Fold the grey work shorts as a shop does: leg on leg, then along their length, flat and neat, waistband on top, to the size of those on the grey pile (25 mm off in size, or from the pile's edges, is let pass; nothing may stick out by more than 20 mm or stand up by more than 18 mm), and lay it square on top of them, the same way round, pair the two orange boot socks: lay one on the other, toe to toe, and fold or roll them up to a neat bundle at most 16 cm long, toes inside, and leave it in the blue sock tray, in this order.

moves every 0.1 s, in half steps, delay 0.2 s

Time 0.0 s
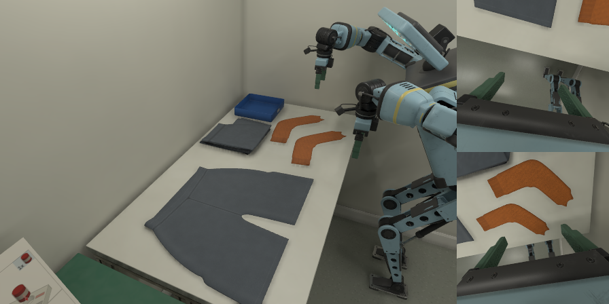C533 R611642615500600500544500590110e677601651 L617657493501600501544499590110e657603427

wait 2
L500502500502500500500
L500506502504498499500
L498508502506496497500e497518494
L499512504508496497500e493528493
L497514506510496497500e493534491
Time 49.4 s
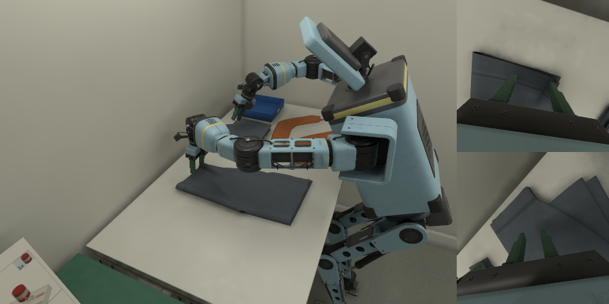C533 R510688617458590497570535562030e607629638 L470701531494600503542500591064e519641468

L503492506
hold
L500500500
hold
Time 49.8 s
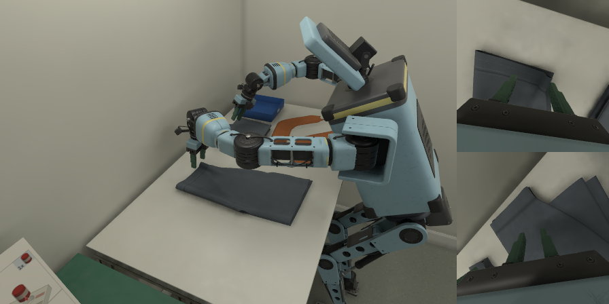C533 R510688617458591497570535562030e607629638 L470698533494600503542500591064e519640469

hold
L500504500
L500516502
L501530504
L503546506
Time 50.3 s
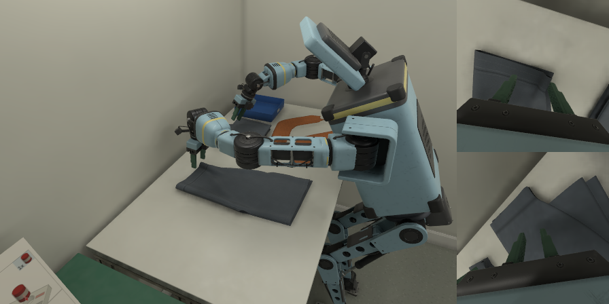C533 R510688617458590497570535562030e607629638 L470699533494600503542500591064e519641469

L505552505
L503542504
L500528502
L500518502
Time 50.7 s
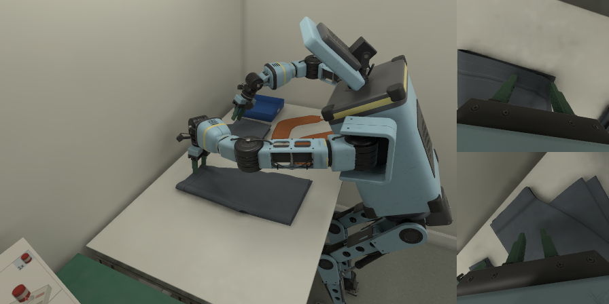C533 R510688617458591497570535562030e607629638 L471709535494600503542500591064e520645471

hold
L500506500500502500500
L500508500
L500508500500500500500
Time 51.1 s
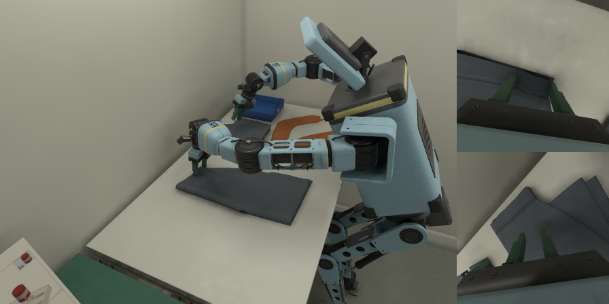C533 R510688617457590497570535562030e607629638 L471710535494600503543500590065e521646471

hold
hold
L500510500
hold
L500508500
hold
hold
hold
L500510500
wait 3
L500502500
L502494498
L502478498
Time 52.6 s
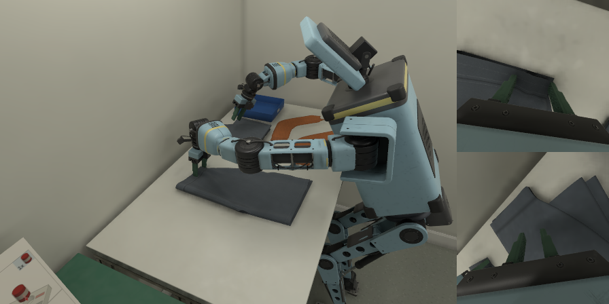C533 R510688617457590497570535562030e607629638 L471710535493600503543500590065e521646471

L502464498
L497456496
L495458495
L495468495
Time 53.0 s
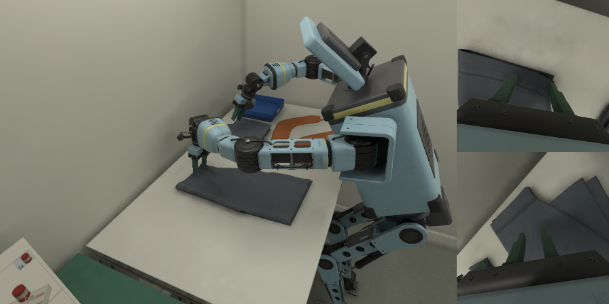C533 R510688617458590497570535562030e607629638 L471704534493600503543500590064e520644470

L497480496
hold
L500496500
hold
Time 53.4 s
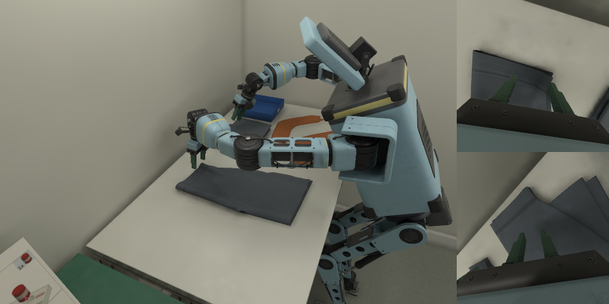C533 R510688617458590497570535562030e607629638 L470699533493600503543500590064e520641469

hold
L503498494500506498500
L506496487500512498500
L509490475500520498500
L514486466498528498500
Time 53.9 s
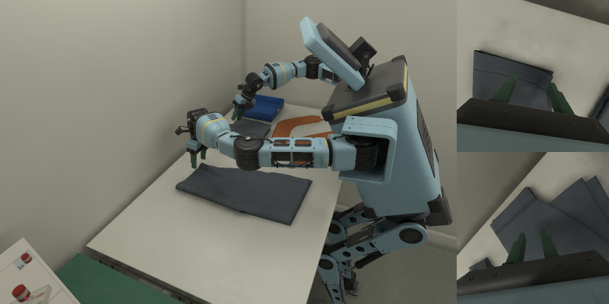C533 R510688617458590497570535562030e607629638 L471698532494600503547500588064e519641467

L517484459498532498500
L521484459498534498500
L522486457497534496500e499488448
L522488457497534496500
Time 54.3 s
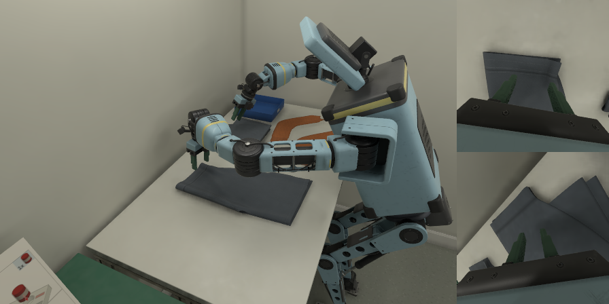C533 R510688617458590497570535562030e607629638 L474694524496600503566500576064e518640457

L522490457497534496500
L523490459497534496500
L525492458497534496500
L527494458498534498500
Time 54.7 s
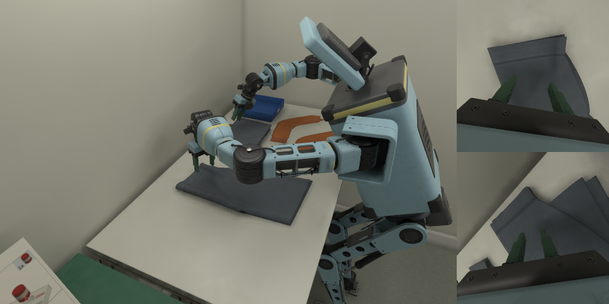C533 R510688617458590497570535562030e607629638 L479692515499600502583500556064e519639446

L529498458498534498500
L529500458497534496500
L529500458498534498500
L529500458498534500500
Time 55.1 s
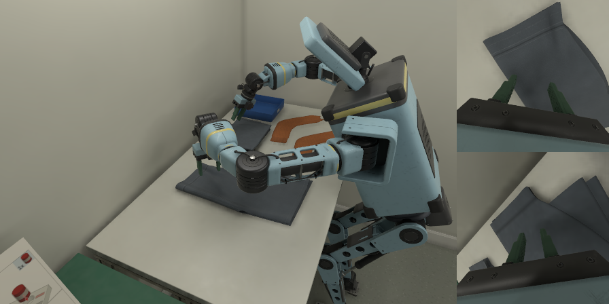C533 R510688617458590497570535562030e607629638 L485691505500600501594499533064e521639436

L531502458500534500500e514494454
L533504457500534498500
L535504457500532498500
L535504457500532498500
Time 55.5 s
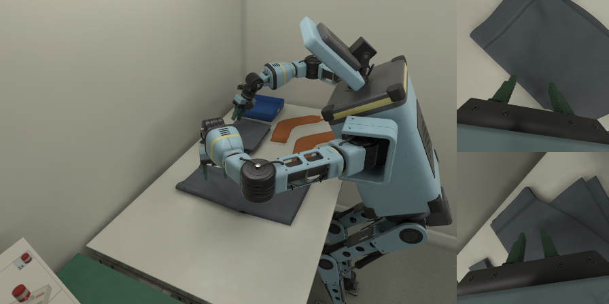C533 R510688617458591497570535562030e607629638 L492691496500600501600500507064e524638425

L537506457500534500500
L539506456500534500500
L541508456500534500500
L539508456500534498500
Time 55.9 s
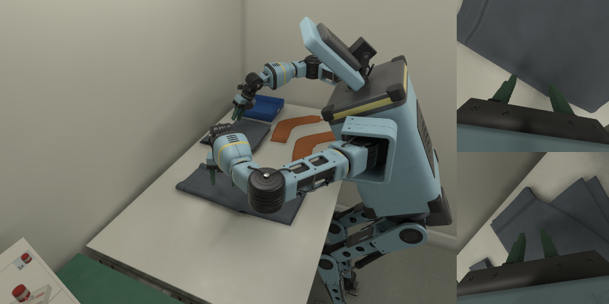C533 R510688617458590497570535562030e607629638 L500692487500600501598500482064e529639414

L539510458498534498500
L537510463500530500500
L529508472500522500500
L518506481500514500500
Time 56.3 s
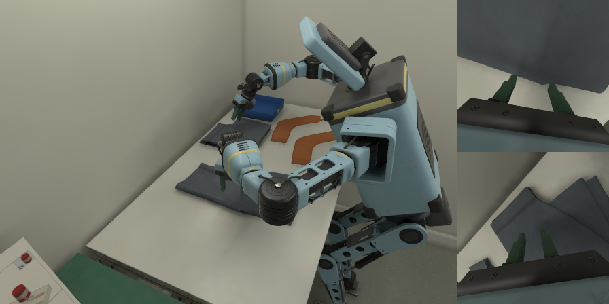C533 R510688617458590497570535562030e607629638 L508694478500600501591500459064e536639405

L509504491500508498500
hold
hold
hold
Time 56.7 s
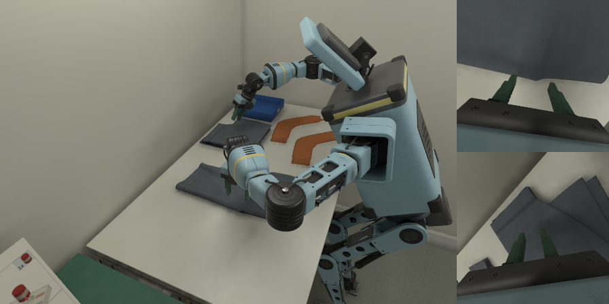C533 R510688617458591497570535562030e607629638 L510695475501600501588500452064e538639402

hold
R499500494498500500500
R496500486494502501500
R493498477488504504500
R490496469484504504500e496498497
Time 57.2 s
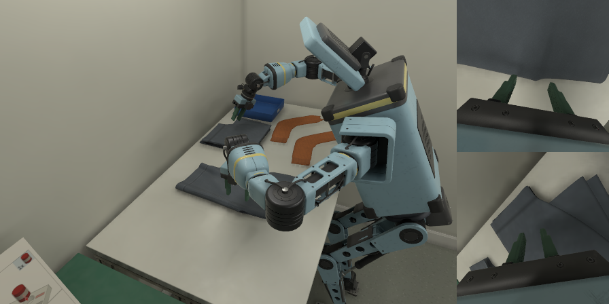C533 R510688616457590496570536561030e607629637 L510695475501600501588499452064e538639402

R488494459478506505500e491496495
R483490450474508505500e491496493 Le498494502
R482490442470510504500e493498493
R479482436464512505500e493498493
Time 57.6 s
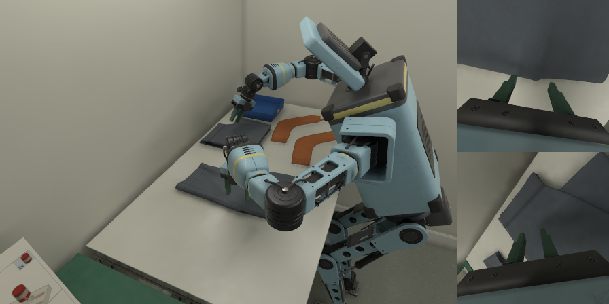C533 R507687607454587484571547552030e606629637 L510695475501600500588499452064e538638402

R478482430460514505500e491504493
R478476426456516506500e487504492
R475468423452518504500e487498490
R473462421448522501500e486496488
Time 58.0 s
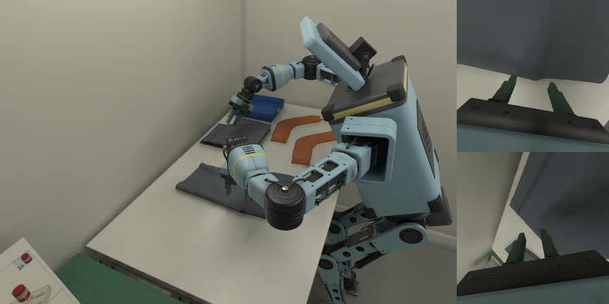C533 R502683592448578466574561529030e603629635 L510695475501600500588499452064e538638402

R471458423443524500500e482502486
R468452428439526498500e486504488
R467450434439530496500e484500486
R463446438434532493500e486500486
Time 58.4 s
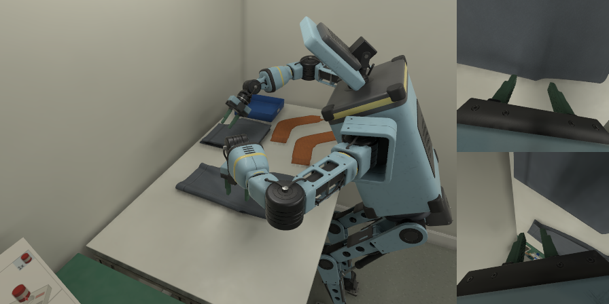C533 R496674576440560446575565488030e600629632 L510695475501600501588499452064e538638402

R463444447434534491500e486504486
R460446459432538487500e484502484
R460450469429540485500e481502482
R459458481429542481500
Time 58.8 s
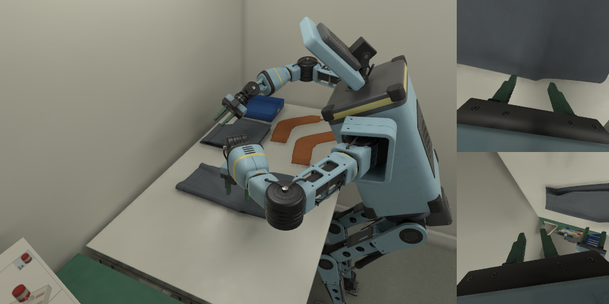C533 R488662564429536440570541442030e596629628 L510695475501600501588499452064e538638402

R458468491428544477500
R460478501430546475500
R463492511432548473500e483502480
R468504516431550471500e483506480
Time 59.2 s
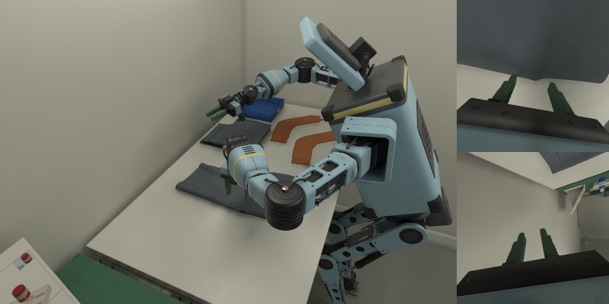C533 R479655562415519451548491413030e592628624 L510695475501600500588499452064e538638402

R474518520433550469500e483502478
R482526515435550468500
R493532507439550466500
R503538496441548464500
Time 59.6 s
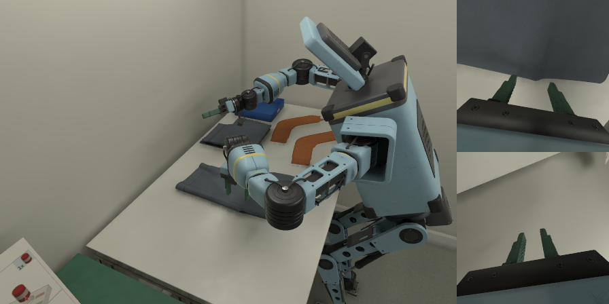C533 R473657566405521475507440420030e589629619 L510695475501600501588500452064e538638402

R512538484443546463500e480492468
R522542471447542463500e479492466
R531542460450540460500e479494464
R542544454454538460500e479496464
